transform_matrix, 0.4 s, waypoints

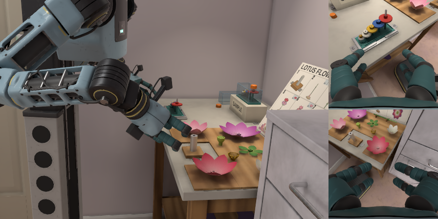R 296 -331 936, 56 49 -67, 66 -75 0, 41, tips 19 -28 113, 19 28 113, -19 28 113, -19 -29 113. L 158 389 835, 71 -35 -61, -44 -90 0, 80, tips 19 48 131, 19 -48 131, -19 -48 131, -19 48 131. Base. Camera 304 -1040 1218, -5 96 -29, 100 6 4
right matrix: 0.499 0.662 0.559 0.296 0.445 -0.750 0.490 -0.331 0.744 0.004 -0.669 0.936; gripper: 0.041; thumb: 0.019 -0.028 0.113; index: 0.019 0.028 0.113; middle: -0.019 0.028 0.113; ring: -0.019 -0.029 0.113
left matrix: 0.550 -0.438 0.711 0.158 -0.269 -0.899 -0.346 0.389 0.791 -0.001 -0.612 0.835; gripper: 0.080; thumb: 0.019 0.048 0.131; index: 0.019 -0.048 0.131; middle: -0.019 -0.048 0.131; ring: -0.019 0.048 0.131
base: 0.000 0.000 0.000

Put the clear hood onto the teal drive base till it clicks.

right matrix: 0.500 0.662 0.559 0.297 0.445 -0.750 0.490 -0.331 0.743 0.003 -0.669 0.935; gripper: 0.040; thumb: 0.019 -0.029 0.113; index: 0.019 0.029 0.113; middle: -0.019 0.028 0.112
left matrix: 0.625 -0.214 0.750 0.307 -0.136 -0.977 -0.165 0.474 0.768 0.001 -0.640 0.883; index: 0.019 -0.048 0.132; middle: -0.019 -0.048 0.132; ring: -0.019 0.048 0.132
